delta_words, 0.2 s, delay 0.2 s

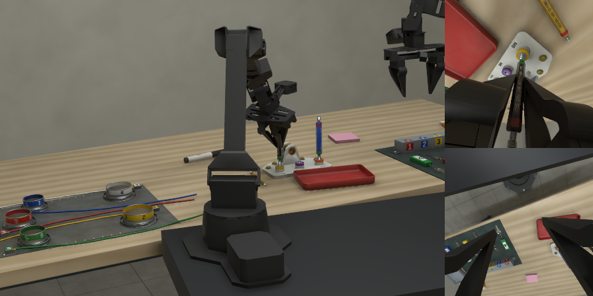R 441 383 1712, 2 100 -3, -96 1 -28, 66. L 127 549 1884, 30 90 31, -71 -1 71, 12. Camera 638, -1 28 96, 100 4 0

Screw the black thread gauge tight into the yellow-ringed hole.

R tipaway 0 L right 0 cw 24 tipright 1 open 18
